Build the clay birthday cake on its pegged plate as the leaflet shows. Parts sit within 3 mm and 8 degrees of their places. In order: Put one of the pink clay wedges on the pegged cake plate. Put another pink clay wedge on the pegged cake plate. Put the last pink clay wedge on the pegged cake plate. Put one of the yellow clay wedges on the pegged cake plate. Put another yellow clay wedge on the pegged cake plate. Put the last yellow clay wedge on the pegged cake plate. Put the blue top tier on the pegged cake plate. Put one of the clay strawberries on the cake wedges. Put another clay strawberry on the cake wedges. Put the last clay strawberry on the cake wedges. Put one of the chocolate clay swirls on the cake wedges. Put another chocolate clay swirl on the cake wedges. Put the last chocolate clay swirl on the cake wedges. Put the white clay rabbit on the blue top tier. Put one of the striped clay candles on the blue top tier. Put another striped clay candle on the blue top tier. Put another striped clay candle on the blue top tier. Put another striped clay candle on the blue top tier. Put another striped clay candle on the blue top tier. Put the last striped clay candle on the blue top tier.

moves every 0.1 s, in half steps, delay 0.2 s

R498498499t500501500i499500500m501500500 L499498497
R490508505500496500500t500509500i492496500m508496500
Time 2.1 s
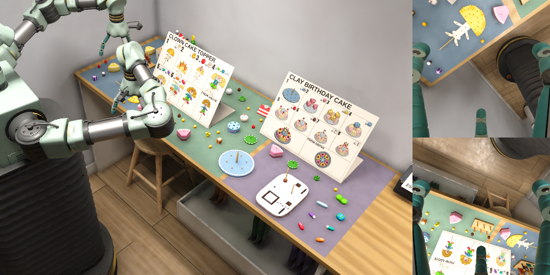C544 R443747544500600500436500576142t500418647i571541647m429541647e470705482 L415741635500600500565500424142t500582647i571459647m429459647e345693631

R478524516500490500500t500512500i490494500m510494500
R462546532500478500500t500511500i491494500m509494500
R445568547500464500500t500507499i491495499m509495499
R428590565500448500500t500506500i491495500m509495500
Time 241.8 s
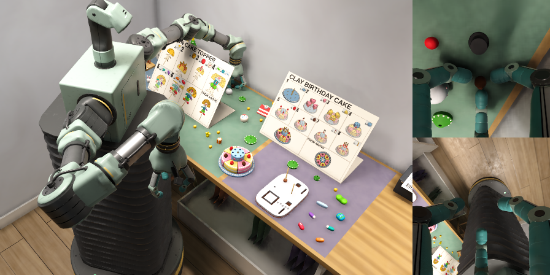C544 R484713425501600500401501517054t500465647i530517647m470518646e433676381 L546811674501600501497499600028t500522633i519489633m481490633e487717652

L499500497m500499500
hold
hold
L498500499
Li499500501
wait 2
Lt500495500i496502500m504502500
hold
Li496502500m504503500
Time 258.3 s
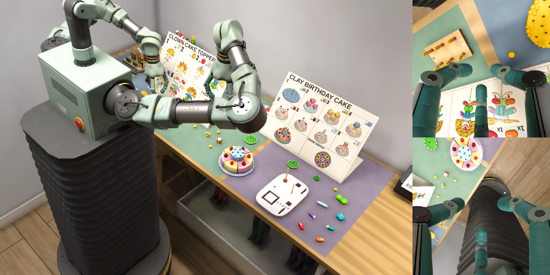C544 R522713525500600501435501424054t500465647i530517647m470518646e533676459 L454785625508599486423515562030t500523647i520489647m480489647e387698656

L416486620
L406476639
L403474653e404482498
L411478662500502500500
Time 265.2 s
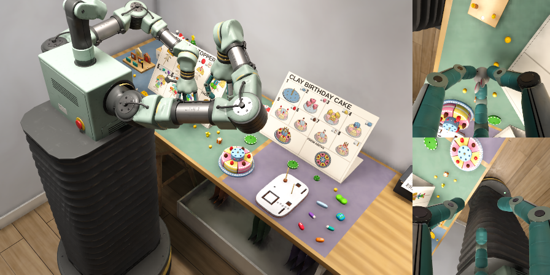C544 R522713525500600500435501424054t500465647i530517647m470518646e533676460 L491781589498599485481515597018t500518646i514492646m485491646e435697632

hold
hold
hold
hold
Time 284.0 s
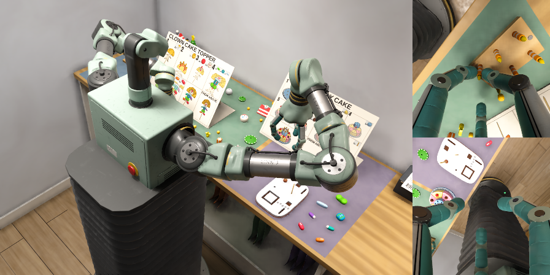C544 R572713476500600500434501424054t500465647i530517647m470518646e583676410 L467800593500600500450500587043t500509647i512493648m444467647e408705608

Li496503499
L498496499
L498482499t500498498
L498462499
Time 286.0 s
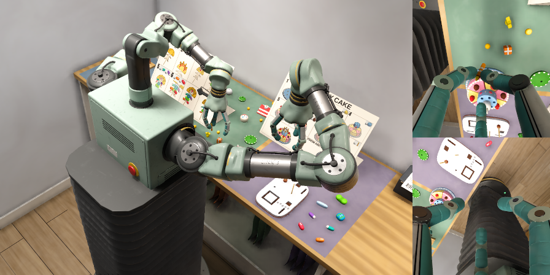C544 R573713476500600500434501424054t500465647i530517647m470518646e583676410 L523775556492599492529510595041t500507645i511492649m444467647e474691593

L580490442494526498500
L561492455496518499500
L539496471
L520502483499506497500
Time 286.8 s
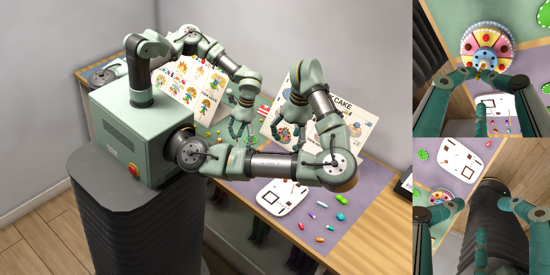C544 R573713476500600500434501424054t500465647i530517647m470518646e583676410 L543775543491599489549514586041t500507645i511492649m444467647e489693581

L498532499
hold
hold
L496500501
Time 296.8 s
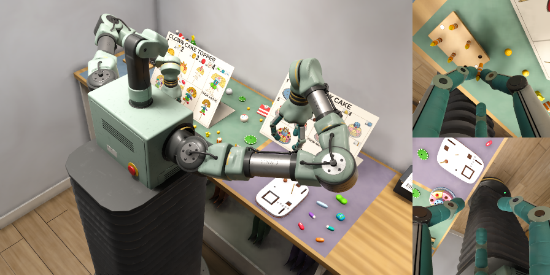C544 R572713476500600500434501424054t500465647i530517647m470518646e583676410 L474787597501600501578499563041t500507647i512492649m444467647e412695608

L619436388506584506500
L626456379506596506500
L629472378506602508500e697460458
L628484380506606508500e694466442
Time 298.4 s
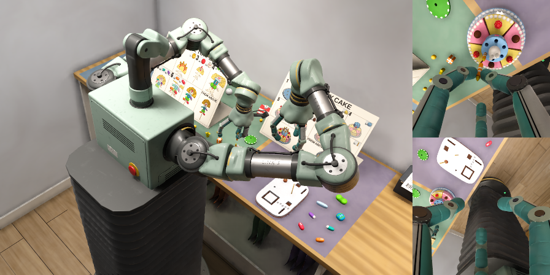C544 R573713476500600500434501424054t500465647i530517647m470518646e583676410 L543772541494599513554514417041t500507647i512492649m444467647e497683569

L506518494
L500530500
L497540501
L498542499
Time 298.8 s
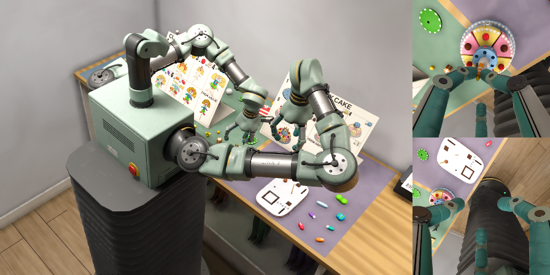C544 R573713476500600500434501424054t500465647i530517647m470518646e583676410 L547775538495599513550514414041t500507647i512492649m444467647e499685567

L496532499
hold
hold
hold
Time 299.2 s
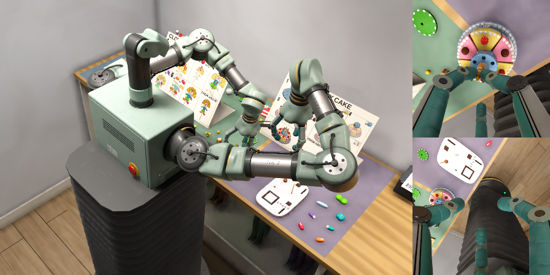C544 R573713476500600500434500424054t500465647i530517647m470518646e583676410 L547781538495599513550514414041t500507647i512492649m444467647e500689567

hold
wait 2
L500502500
L503506499
L501512498
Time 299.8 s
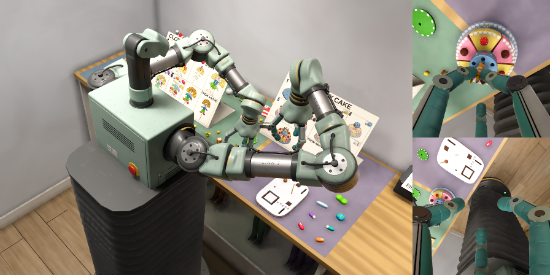C544 R573713476500600500434501424054t500465647i530517647m470518646e583676410 L547781538495599513550514414041t500507647i512492649m444467647e500689567

L501514498
L498518499
L497518501
L496520501
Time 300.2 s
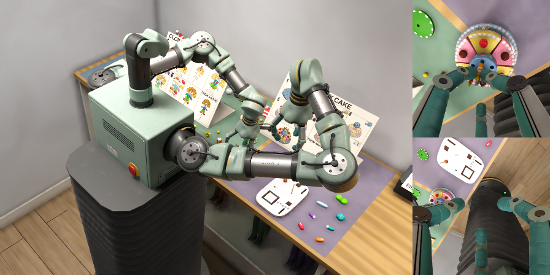C544 R573713476500600500434501424054t500465647i530517647m470518646e583676410 L548783538495599513550514414041t500507647i512492649m444467647e501691566

L496520501
hold
L498508499
hold
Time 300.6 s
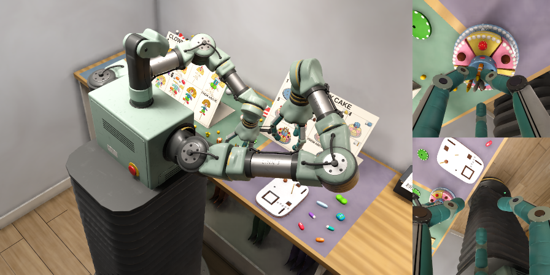C544 R573713476500600500434501424054t500465647i530517647m470518646e583676410 L548786538495599513550514414041t500507647i512492649m444467647e501694566

hold
hold
hold
Lt500504500i502499500
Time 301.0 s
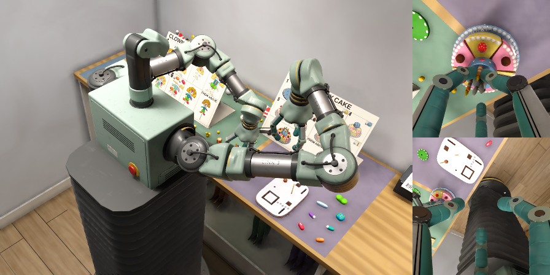C544 R573713476500600500434501424054t500465647i530517647m470518646e583676410 L548787538495599513550514414041t500507647i512492649m444467647e501694566

Li503498500
Li503498500
Lt500504499i503498500
Lt500504499i503499499
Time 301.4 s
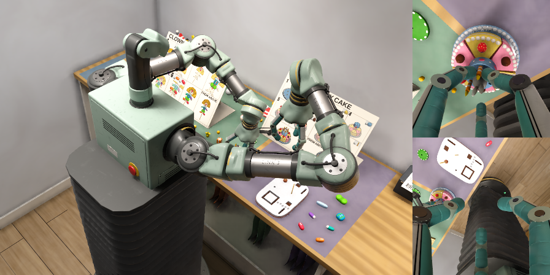C544 R573713476500600500434501424054t500465647i530517647m470518646e583676410 L548787538495599513550514414045t500510647i514490649m444467647e501694566

Lt500504499i504499500
Lt500505500i504499500
Lt500506500i503499499
Lt500506501i503499499
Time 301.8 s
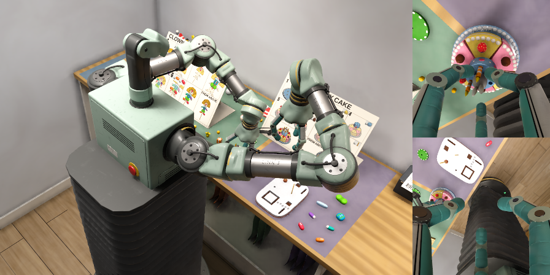C544 R573713476500600500434501424054t500465647i530517647m470518646e583676410 L548787538495599513550514414052t500515646i518489648m444467647e501694566

Lt500505501i502499499
Li500500499
hold
hold
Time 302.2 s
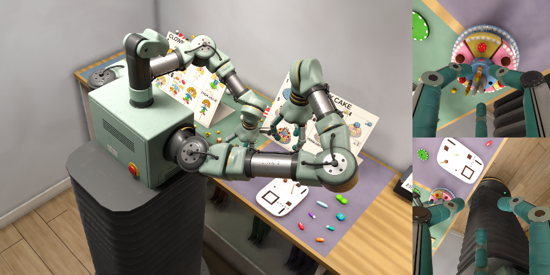C544 R573713476500600500434501424054t500465647i530517647m470518646e583676410 L548787538495599513550514414057t500522647i520489647m444467647e501694566

L496480501
L496462501
L489434507498500499500
L478420516498496499500
L444428543496492499500
L410450569497486497500
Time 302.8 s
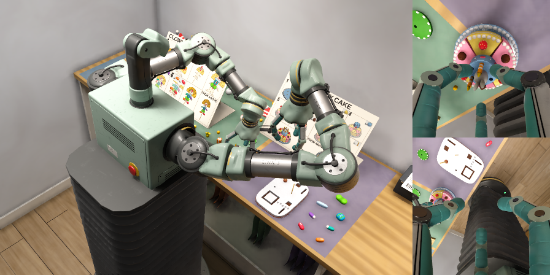C544 R573713476500600500434500424054t500465647i530517647m470518646e583676410 L548782538495599513550514414057t500522647i520489647m444467647e499689568

L380478595497482497500
L363498609495478496500
L355512614495474496500
L352520616493472496500
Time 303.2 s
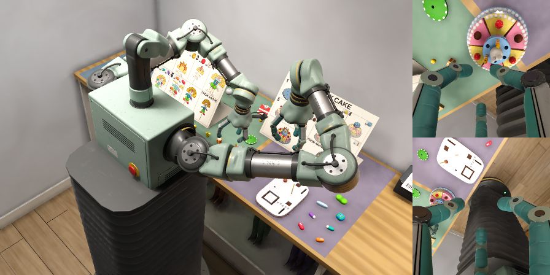C544 R573713476500600501434501424054t500465647i530517647m470518646e583676410 L536775548496599511556512418057t500522647i520489647m444467647e486682581

L351524615493472496500
L351526615493470496500
L351528615495470496500
L352528616495470496500e315532570
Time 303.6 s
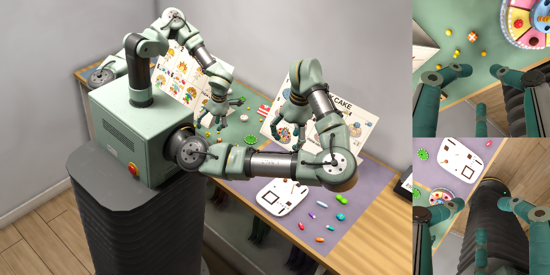C544 R573713476500600501434501424054t500465647i530517647m470518646e583676410 L514778565497600508567508426057t500522647i520489647m444467647e463683598

L352528616495470496500e309544555
L355528614493472496500e299558541
L361526608494474498500e311556524
L371524598494478498500e320562508
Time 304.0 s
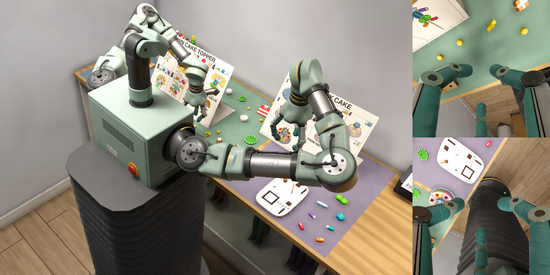C544 R573713476500600501434501424054t500465647i530517647m470518646e583676410 L493782582499600504578504437057t500522647i520489647m444467647e435689607

L387520587496482499500
L402518575498486499500
L421514562498488499500
L438510547
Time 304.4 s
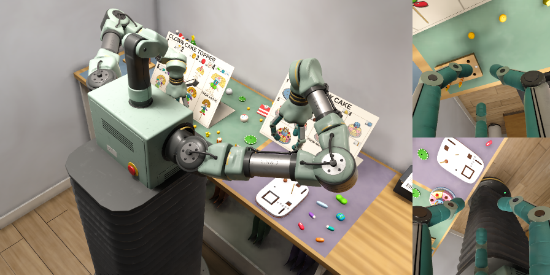C544 R572713476500600501434501424054t500465647i530517647m470518646e583676410 L474786597500600501584501446057t500522647i520489647m444467647e410696608

L460506531
hold
hold
L496498501
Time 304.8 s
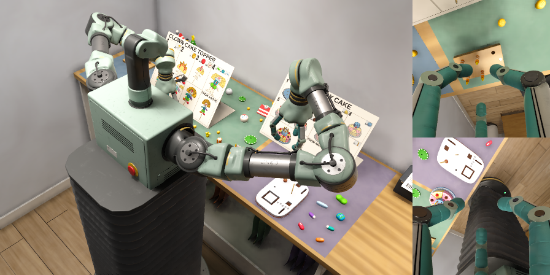C544 R572713476500600500434501424054t500465647i530517647m470518646e583676410 L465788604500600500586500450057t500522647i520489647m444467647e401698606

hold
hold
L497514497
L497532495
L497552495
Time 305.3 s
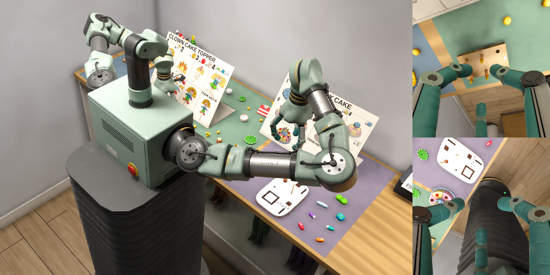C544 R572713476500600500434501424054t500465647i530517647m470518646e583676410 L464788605500600500587500450057t500522647i520489647m444467647e401698606

L499560496
L499556497
L499544497
L499528497
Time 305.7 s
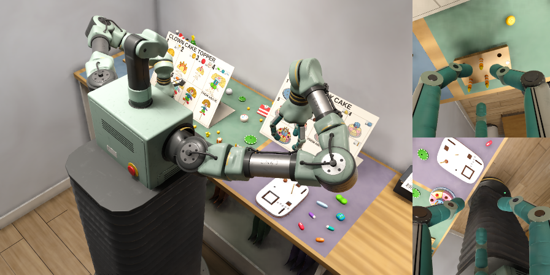C544 R572713476500600500434501424054t500465647i530517647m470518646e583676410 L464797605500600500586500450057t500522647i520489647m444467647e403702607

hold
hold
hold
hold
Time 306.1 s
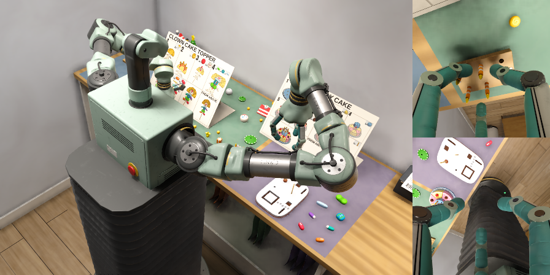C544 R572713476500600500434501424054t500465647i530517647m470518646e583676410 L464800605500600500587500450057t500522647i520489647m444467647e404704607

Lt500496501i497502501
L498498499
Lt500496501
Lt500496500i497502500
Lt500496500i497502500
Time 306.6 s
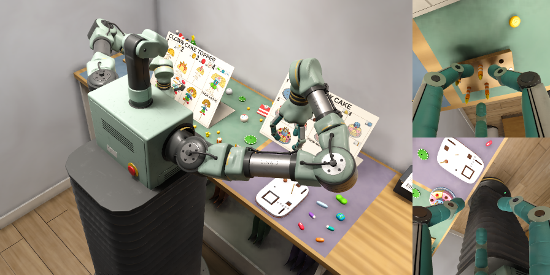C544 R572713476500600500434501424054t500465647i530517647m470518646e583676410 L464800605500600500586500450053t500519648i517490648m444467647e404704607

Lt500495500i497502500
Lt500494499i497502500
Lt500493499i497502500
Li497502500
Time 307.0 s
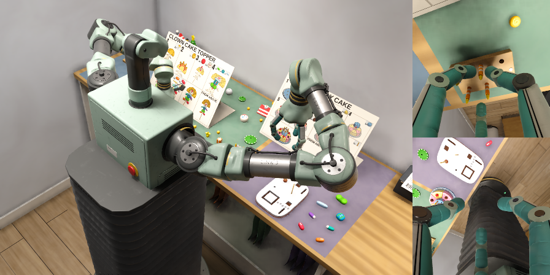C544 R572713476500600500434501424054t500465647i530517647m470518646e583676410 L464800605500600500587500450046t500513648i514492648m444467647e404704607

Li496502499
Lt500497499i496502500
Lt500497498
Lt500496497
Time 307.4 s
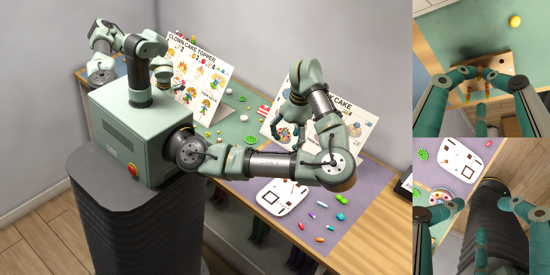C544 R572713476500600500434501424054t500465647i530517647m470518646e583676410 L464800605500600500587500450042t500509647i512493648m444467647e404704607

Li495505498
Lt500503499i503499500
hold
Lt500503499
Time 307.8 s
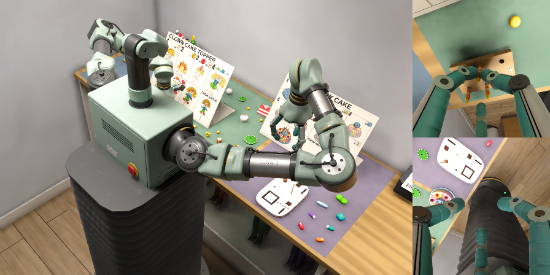C544 R572713476500600500434501424054t500465647i530517647m470518646e583676410 L464800605500600500587500450042t500509646i511492649m444467647e404704607

Lt500504499i503499500
Lt500504499i503498499
Lt500506501i503498500
Lt500508502i503498500
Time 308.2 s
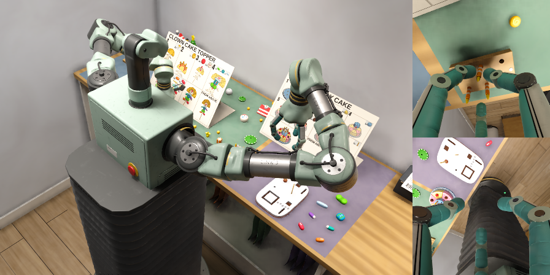C544 R572713476500600500434501424054t500465647i530517647m470518646e583676410 L464800605500600500587500450048t500513645i515491649m444467647e404704607

Lt500508502i503499500
Li503499499
Li503499499
hold
